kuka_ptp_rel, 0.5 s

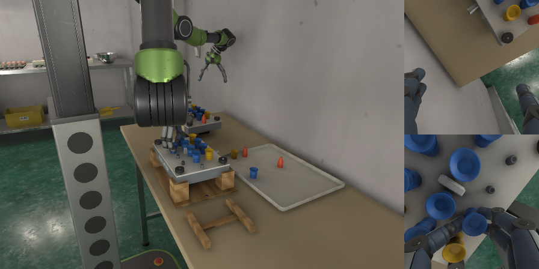R joints -69 -31 120 -22 -63 -142, 187 -34 120, -7 -10 -99, -81 -57 12, 12, tips 0 -15 142, 12 16 145, -12 12 145. L joints 16 48 39 -35 -109 -62, 647 449 241, 0 1 -100, -77 64 1, 126, tips 0 75 145, 12 -74 147, -12 -74 147. Torso joints 843. Base. Camera -156 -851 535, 45 80 -38, 87 -49 1

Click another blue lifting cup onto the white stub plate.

R: PTP_REL {A1 -0.11, A2 -0.52, A3 2.80, A4 0.32, A5 -2.11, A6 -0.82}
R: GRIP(0.0)
R: SET_thumb({thumb_x 0.0, thumb_y -1.8, thumb_z 2.2})
R: SET_index({index_x 0.0, index_y 1.4, index_z 1.2})
R: SET_middle({middle_x 0.0, middle_y 1.2, middle_z 1.1})
L: PTP_REL {A1 -0.01, A2 -0.49, A3 1.03, A4 -0.10, A5 -0.40, A6 -0.28}
